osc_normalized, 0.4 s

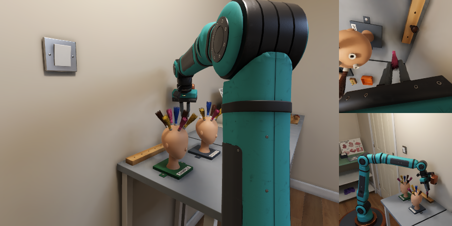R 767 -196 166, 20 -19 -96, 57 82 -4, 17. Camera -81 214 368, 91 -35 -21, -35 -94 5

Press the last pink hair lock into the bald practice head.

[-0.077, -0.214, 0.268, -0.060, 0.373, 0.133, 1.00]
